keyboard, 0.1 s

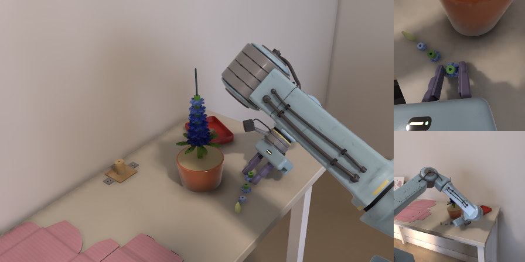R 100 650 840, -70 64 -33, -44 -1 90, 28. Camera 665, -2 53 85, 100 4 0

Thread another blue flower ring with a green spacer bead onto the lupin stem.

> r11 x5
